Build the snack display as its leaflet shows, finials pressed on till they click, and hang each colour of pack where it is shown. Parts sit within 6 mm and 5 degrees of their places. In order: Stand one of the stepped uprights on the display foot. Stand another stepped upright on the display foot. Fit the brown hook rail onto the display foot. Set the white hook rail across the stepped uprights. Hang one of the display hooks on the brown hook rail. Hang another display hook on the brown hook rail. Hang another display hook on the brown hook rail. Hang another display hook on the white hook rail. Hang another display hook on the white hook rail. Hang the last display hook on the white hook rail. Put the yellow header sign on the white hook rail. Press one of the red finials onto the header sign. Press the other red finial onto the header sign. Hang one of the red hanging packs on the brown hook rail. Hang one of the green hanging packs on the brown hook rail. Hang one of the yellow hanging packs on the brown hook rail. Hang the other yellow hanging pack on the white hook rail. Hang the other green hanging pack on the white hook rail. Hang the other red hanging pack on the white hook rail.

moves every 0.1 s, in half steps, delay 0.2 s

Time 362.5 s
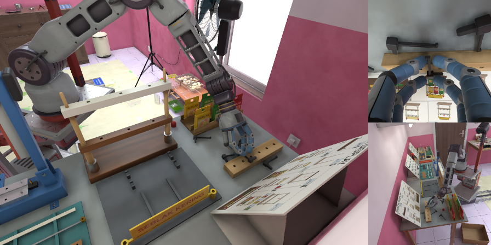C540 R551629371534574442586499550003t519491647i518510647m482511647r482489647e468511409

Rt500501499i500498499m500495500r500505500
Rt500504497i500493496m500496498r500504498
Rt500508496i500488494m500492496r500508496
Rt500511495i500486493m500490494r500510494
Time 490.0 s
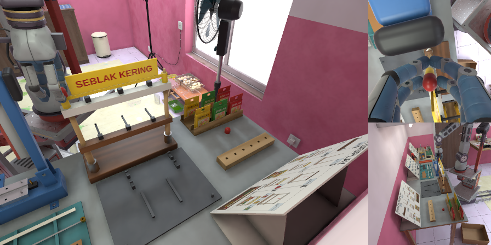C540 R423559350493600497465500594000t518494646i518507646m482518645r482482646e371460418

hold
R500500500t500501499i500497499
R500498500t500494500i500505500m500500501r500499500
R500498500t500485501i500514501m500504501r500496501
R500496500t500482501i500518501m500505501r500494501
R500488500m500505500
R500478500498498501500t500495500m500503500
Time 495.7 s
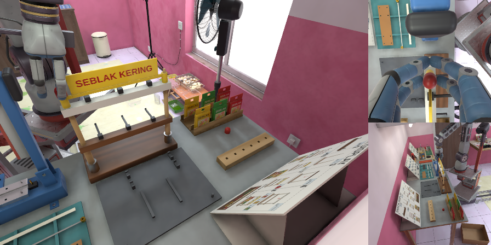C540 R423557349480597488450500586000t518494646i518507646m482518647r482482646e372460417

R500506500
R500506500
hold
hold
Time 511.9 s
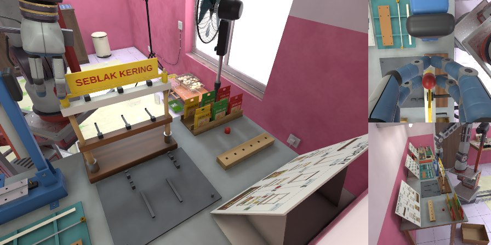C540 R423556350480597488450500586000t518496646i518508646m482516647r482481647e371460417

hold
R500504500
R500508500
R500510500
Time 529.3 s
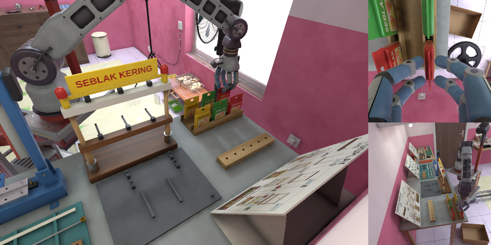C540 R545610450500600501448499586016t518484647i518516647m482515646r482485646e462506431

Rt500506500i500495500m500496500r500504500
hold
Rt500506500i500495500m500496500r500504500
Rt500506500i500495500m500496500r500504500
Rt500506500i500495500m500496500r500504500
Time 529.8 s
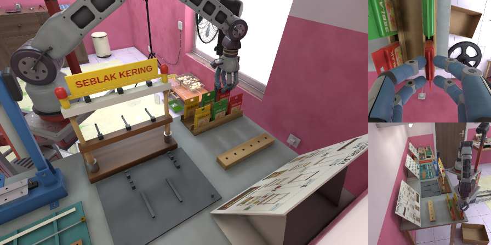C540 R545610450500600501448499586006t518489647i518512647m482512646r482488646e462506431

Ri500495500m500495500r500504500
Rt500500499i500500499m500495500r500505500
Rt500503499i500498499m500499500r500502500
Rt500507497i500493497m500495498r500504498
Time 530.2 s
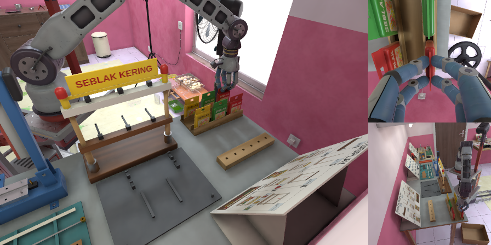C540 R545610450500600501448499586000t518493648i518509648m482509647r482492647e462506431

Rt500510496i500487495m500490495r500509495
Rt500511495i500484493m500486493r500512494
R500490500
R501470502m500488494
R498450505
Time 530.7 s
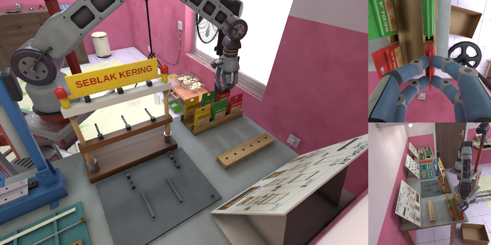C540 R545610450500600501448499586000t518495647i518508647m482507646r482494646e462506431

R492444511
R483450523
R475468538
R470490550
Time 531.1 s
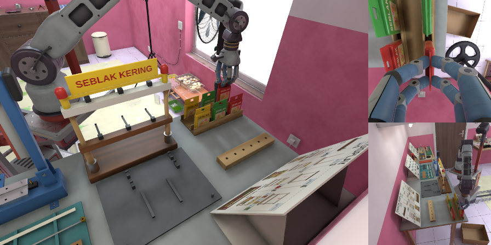C540 R544600452500600501448499586000t518495647i518508647m482507646r482494646e459501431

R469510556
R474516544
R485510524
hold
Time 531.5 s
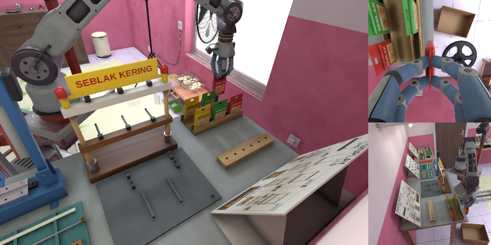C540 R538599462500600501448499586000t518495647i518508647m482507646r482494646e455499436

hold
hold
R500496500
R498488501e496490502
R496474502e495478503
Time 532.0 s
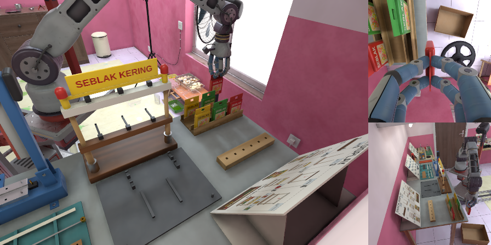C540 R537600463500600501448499586000t518495647i518508647m482507646r482494646e455498436

R496458502e491468505
R498450501e488464504
R498440501e486462503
R497446499e487466505
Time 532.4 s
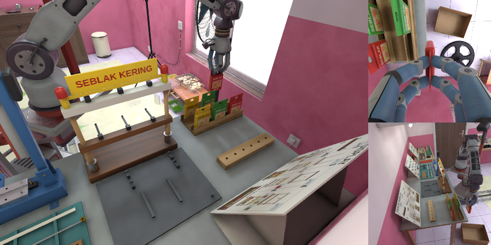C540 R537592464500600501448499586000t518495647i518508647m482507646r482494646e453493437

R497450499e488468504
R498454501e489472506
R498454501e489474506
R500456500e489478506
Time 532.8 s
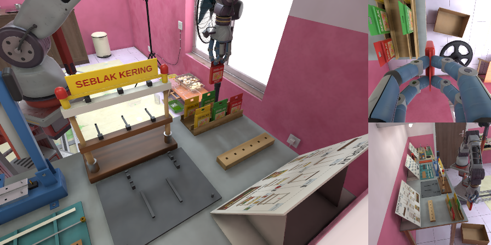C540 R536581464500600501448499586000t518495647i518508647m482507646r482494646e451486438

R500460500e489480506
R500460500e489482506
R500462500e490486507
R502456499e490488507
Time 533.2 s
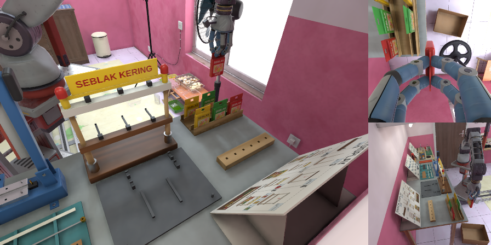C540 R536573464500600501448499586000t518495647i518508647m482507646r482494646e449482439

R504456498e490494507
R505462497e490502507
R508474498e495510507
R506490499
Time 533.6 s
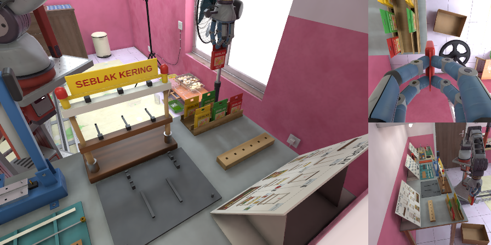C540 R536564463500600501448499586000t518495647i518508647m482507646r482494646e447481441

R506500499
hold
R498496501
hold
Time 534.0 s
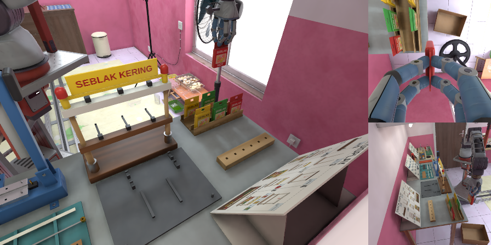C540 R538563463500600501448499585000t518495647i518508647m482507646r482494646e447483441

hold
B497503498
B488510493
B475520485
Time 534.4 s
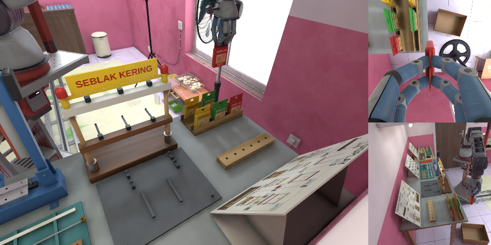C540 R537563463500600501448499586000t518495647i518508647m482507646r482494646e447482441

B464530478
B456536474
B453537473
B455533475
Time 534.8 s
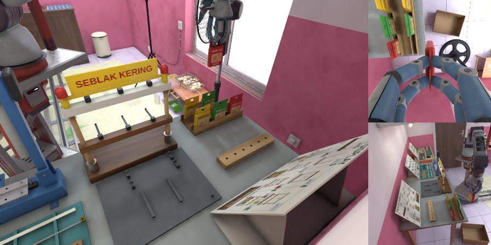C540 R530563465500600501453499588000t518495647i518508647m482507646r482494646e439482448

B463526479
B476516486
B490507494
hold
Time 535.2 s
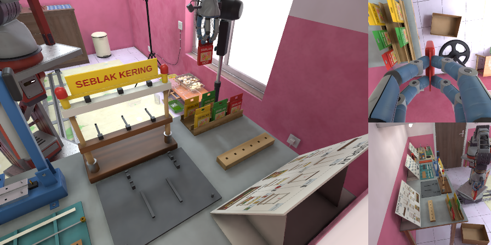C540 R521563468500600501458499591000t518495647i518508647m482507646r482494646e428482456

hold
hold
hold
hold
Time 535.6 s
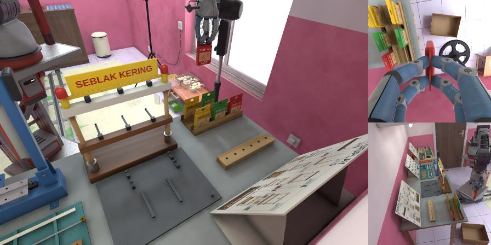C540 R521563467500600501458499591000t518495647i518508647m482507646r482494646e428482456

R479510480496500498500
R457522459492498496500
R431530439487496492500
R419536432482494491500
R404540425478494489500
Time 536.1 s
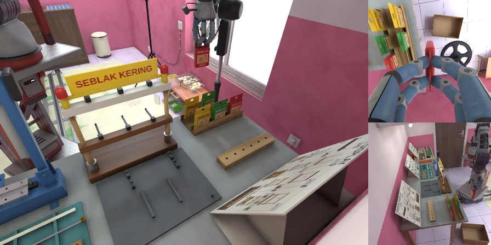C540 R515566462502600498458503591000t518495647i518508647m482507646r482494646e423473454

R403544424475494488500
R401546421475494488500
R404548418478494489500
R408548413482496491500
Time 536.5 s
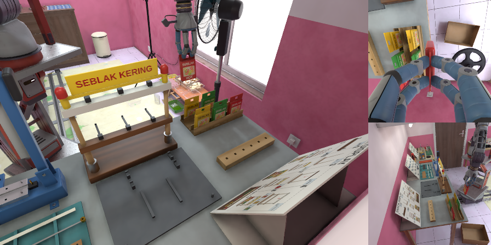C540 R497574447511598483455521587000t518495647i518508647m482507646r482494646e412458451

R414550409483496493500
R419550405484496494500
R424550404487496495500
R430550403492498496500
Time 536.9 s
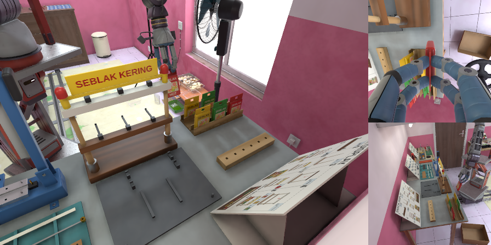C540 R479584429518594470454535582000t518495647i518508647m482507646r482494646e407453445

R437548403493500497500
R452542409497500500500
R468534422
R485522437
